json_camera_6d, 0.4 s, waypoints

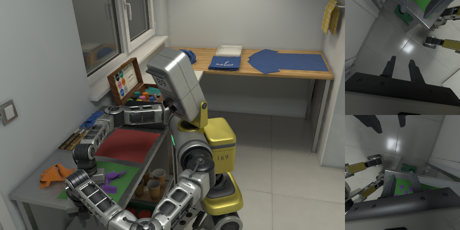R -302 325 1142, 7 92 38, -99 12 -10, 36. L -286 378 1040, 4 82 57, 99 -12 10, 36. Base. Camera 959, -5 -88 -48
{"right": {"position": [-0.302, 0.325, 1.142], "rotation": [0.140, 0.370, -0.919, -0.988, 0.118, -0.103], "gripper": 0.036}, "left": {"position": [-0.286, 0.378, 1.040], "rotation": [-0.145, -0.556, 0.819, 0.989, -0.115, 0.097], "gripper": 0.036}, "base": [0.000, 0.000, 0.000]}

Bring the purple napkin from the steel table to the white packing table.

{"right": {"position": [-0.301, 0.325, 1.142], "rotation": [0.140, 0.371, -0.918, -0.988, 0.118, -0.103], "gripper": 0.036}, "left": {"position": [-0.286, 0.378, 1.041], "rotation": [-0.145, -0.556, 0.819, 0.989, -0.115, 0.098], "gripper": 0.036}, "base": [0.009, -0.001, -0.127]}
